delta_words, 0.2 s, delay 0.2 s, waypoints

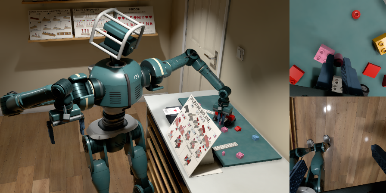R -295 720 1039, 0 100 0, -85 0 -52, 110. L 495 1057 1700, 0 100 -1, -76 1 65, 14. Base. Camera 1136, 1 46 89, 100 -1 0

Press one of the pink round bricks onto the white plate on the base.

R right 1 down 1 L right 52 up 35 away 85 tipaway 0 close 7 B500500500
